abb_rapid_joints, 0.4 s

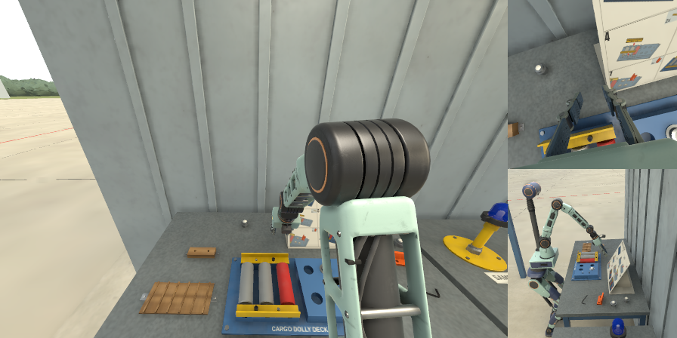R joints -11 21 -9 118 5 14 0, 579 16 109, 47 -1 -88, -3 -100 0, 48. Torso joints 301. Base. Camera 12 135 664, 91 0 -41, 0 -100 0
MoveAbsJ [-10.6,20.7,-9.1,117.6,5.0,13.9,0.1], vmax, fine, tool0;
g_MoveTo 47.6;
Set_torso [301.5];
Set_base [0.0,0.0,0.0];

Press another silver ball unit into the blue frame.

MoveAbsJ [-12.2,29.6,-4.2,103.5,3.2,18.7,0.3], vmax, fine, tool0;
Set_base [0.1,0.0,0.0];
